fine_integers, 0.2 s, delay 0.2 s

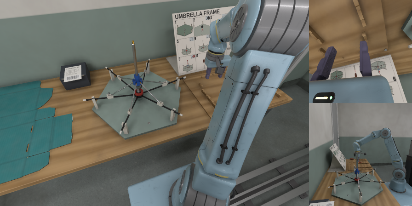R 442 -246 845, -6 2 -100, 17 98 1, 50. Base. Camera 14 159 1267, 63 -22 -75, -33 -95 0
44196,-24640,84515,-2666,-30679,-232,4999,0,0,0

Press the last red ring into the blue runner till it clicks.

42869,-30075,83762,-9475,-28091,-896,5000,2,-21,0
